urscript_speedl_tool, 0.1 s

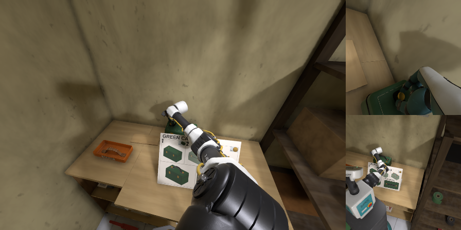R -14 624 728, -1 100 0, -43 0 90, 5, tips 15 33 125, 15 62 125, 6 44 71, -9 41 63, -21 39 57. Base. Head -54 37. Camera 1568, 0 60 80, 100 0 0

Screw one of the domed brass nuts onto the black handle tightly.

speedl(in_tool([-0.001, 0.005, 0.001, 0.03, -0.07, 1.70]), a=5)
rq_move(255)
set_thumb([0.000, 0.000, 0.000])
set_index([0.000, 0.000, 0.000])
set_middle([0.000, 0.000, 0.000])
set_ring([0.000, 0.000, 0.000])
set_little([0.000, 0.000, 0.000])
set_base([0.000, 0.000, 0.00])
set_head([0.00, 0.00])
